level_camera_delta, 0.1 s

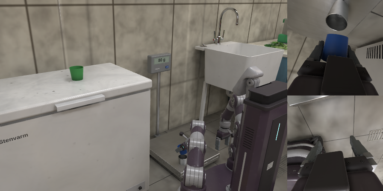R 564 976 1515, 0 100 -1, 82 1 58, 94. L 289 1068 1622, -36 73 58, -78 11 -62, 71. Camera 1284, 0 36 93, 100 0 0

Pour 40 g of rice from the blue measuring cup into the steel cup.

R500500500500500500500 L499504487493491486490
